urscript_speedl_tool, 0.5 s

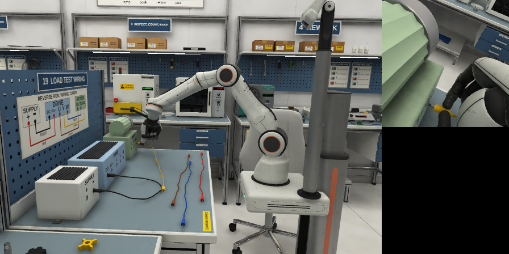R -269 420 1604, -28 96 1, 1 -1 100, 0, tips 25 54 154, 26 79 156, 9 64 88, -15 62 79, -32 60 72. Base. Camera 467, 0 19 98, 100 -2 0

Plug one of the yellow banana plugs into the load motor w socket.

speedl(in_tool([0.013, -0.002, 0.004, 0.00, 0.00, 0.00]), a=5)
rq_move(255)
set_thumb([0.003, 0.019, -0.012])
set_index([0.005, -0.018, -0.012])
set_middle([0.000, 0.000, 0.000])
set_ring([0.000, 0.000, 0.000])
set_little([0.000, 0.000, 0.000])
set_base([0.000, 0.000, 0.000])
